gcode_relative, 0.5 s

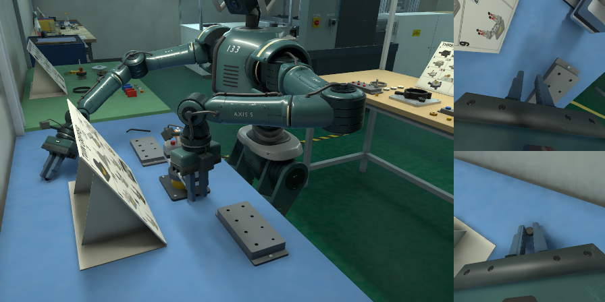R 697 -84 18, 57 47 -68, 64 -77 1, 15. L 360 363 111, 0 0 -100, -96 -28 0, 23. Base. Camera 609 1051 556, -39 -82 -42, -91 42 1

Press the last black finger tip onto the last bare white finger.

T1 G91 G1 X0.0 Y0.4 Z12.9 A0.0 B0.0 C0.0 S0.0
